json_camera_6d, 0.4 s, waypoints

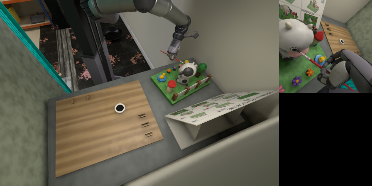R 209 -211 794, 14 50 85, -61 72 -33, 0, tips 15 30 90, 16 44 92, 5 38 54, -8 36 48. Base. Camera 702, 1 -54 -84
{"arm": {"position": [0.209, -0.211, 0.794], "rotation": [0.781, 0.475, -0.405, -0.608, 0.724, -0.325], "gripper": 0.000, "thumb": [0.015, 0.030, 0.090], "index": [0.016, 0.044, 0.092], "middle": [0.005, 0.038, 0.054], "ring": [-0.008, 0.036, 0.048]}, "base": [0.000, 0.000, 0.000]}

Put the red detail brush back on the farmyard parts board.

{"arm": {"position": [0.219, -0.222, 0.799], "rotation": [0.781, 0.475, -0.405, -0.609, 0.723, -0.326], "gripper": 0.000, "thumb": [0.016, 0.034, 0.088], "index": [0.017, 0.040, 0.089], "middle": [0.005, 0.038, 0.054], "ring": [-0.008, 0.036, 0.048]}, "base": [0.000, 0.000, 0.000]}
